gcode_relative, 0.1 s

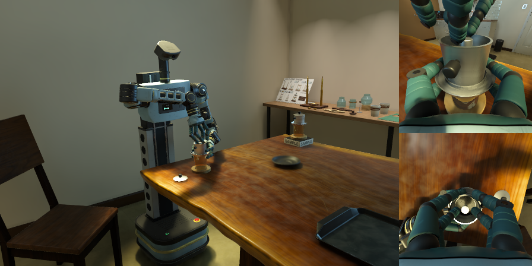R 480 -68 173, 38 5 -93, 14 -99 1, 21, tips 19 -19 131, 19 19 131, -19 19 131, -19 -19 131. L 466 -72 95, 51 -85 -10, -86 -52 0, 56, tips 19 36 131, 19 -37 131, -19 -40 131, -19 40 131. Base. Camera 1710 -1025 609, -77 59 -25, 62 79 -5

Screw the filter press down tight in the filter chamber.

T1 G91 G1 X-2.2 Y2.5 Z-0.1 A-0.3 B-0.1 C12.4 S21.3
T2 G91 G1 X0.0 Y0.0 Z0.0 A0.0 B0.0 C0.0 S41.1
